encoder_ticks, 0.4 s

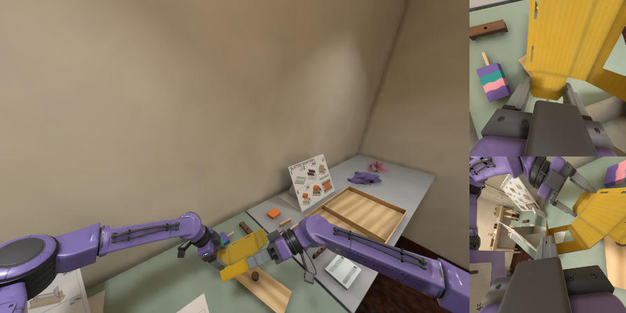R joints 90 55 84 108 -22 -57 -6, 455 -37 1108, -14 86 -50, 71 -27 -65, 1. L joints 101 38 64 94 -49 -53 -25, 544 68 994, 8 -49 -87, -99 -16 0, 65. Torso joints 835. Base. Camera 143 3 1587, 92 3 -39, 4 -100 0
3075,2668,2998,3278,1803,1400,1980,1,3196,2482,2775,3119,1487,1450,1764,65,835,0,0,2048

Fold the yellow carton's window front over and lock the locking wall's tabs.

3164,2580,2910,3163,1911,1387,2325,0,3198,2484,2778,3120,1492,1446,1761,60,833,0,0,2048
